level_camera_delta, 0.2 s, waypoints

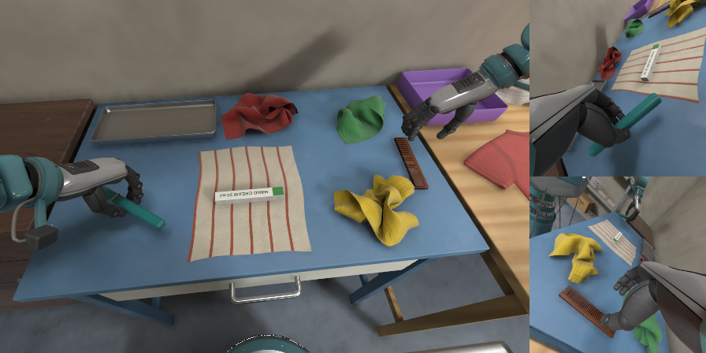R 356 388 393, 0 100 0, -100 0 -1, 52, tips 15 13 124, 21 80 125, 4 80 125. L -255 403 227, 0 100 -1, -47 -1 -88, 16, tips 15 -30 124, 21 -61 125, 4 -61 125. Base. Head -6 54. Camera 1262, 0 81 58, 100 0 0

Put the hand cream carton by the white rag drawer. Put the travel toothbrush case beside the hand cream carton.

R502512498501500499499t500500500i500500500 L544504504501483500485t501491498i499507498m500502499 B500500500 E501500
